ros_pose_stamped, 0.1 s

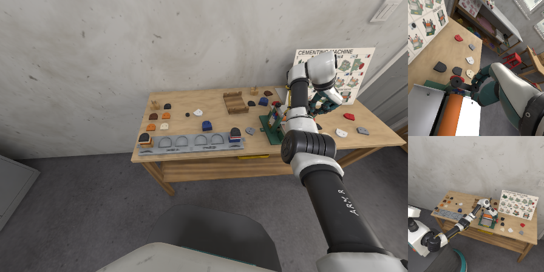R 649 -385 154, 0 0 -100, 3 -100 0, 17, tips 13 32 123, 23 63 125, 6 63 124, -10 43 56, -22 42 51. Base. Camera 108 12 578, 59 13 -80, 19 -98 -2
pose: {position: {x: 0.6489, y: -0.3846, z: 0.1542}, orientation: {x: -1.000, y: -0.014, z: -0.001, w: 0.001}}
gripper: {position: 0.0166}
thumb: {thumb_x: 0.0131, thumb_y: 0.0317, thumb_z: 0.1234}
index: {index_x: 0.0231, index_y: 0.0635, index_z: 0.1247}
middle: {middle_x: 0.0056, middle_y: 0.0631, middle_z: 0.1244}
ring: {ring_x: -0.0101, ring_y: 0.0427, ring_z: 0.0557}
little: {little_x: -0.0219, little_y: 0.0423, little_z: 0.0510}
base: {forward: 0.0000, left: 0.0000, turn_left: 0.000}

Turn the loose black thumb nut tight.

pose: {position: {x: 0.6490, y: -0.3848, z: 0.1542}, orientation: {x: -1.000, y: -0.014, z: 0.000, w: 0.001}}
gripper: {position: 0.0018}
thumb: {thumb_x: 0.0204, thumb_y: 0.0548, thumb_z: 0.1144}
index: {index_x: 0.0216, index_y: 0.0532, index_z: 0.1214}
middle: {middle_x: 0.0057, middle_y: 0.0541, middle_z: 0.1204}
ring: {ring_x: -0.0103, ring_y: 0.0429, ring_z: 0.0552}
little: {little_x: -0.0215, little_y: 0.0423, little_z: 0.0510}
base: {forward: -0.0002, left: 0.0000, turn_left: 0.000}
